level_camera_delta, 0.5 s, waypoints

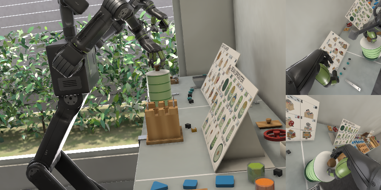R 26 337 1777, -1 100 0, 66 1 -75, 40, tips 15 19 124, 25 73 125, 8 74 125, -10 42 57, -22 41 52. L 70 208 2018, -1 100 0, -84 -1 55, 14, tips 17 -27 106, 17 -67 107, 7 -43 74, -10 -40 66, -21 -39 59. Base. Camera 583, -3 26 97, 99 13 0

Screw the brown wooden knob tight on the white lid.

R499496500500500500520t500490500i499511500m499511500r500499508l501499506 L499500500500500500501t501501499i500500500m500500500r500500500l500500500 B500500500
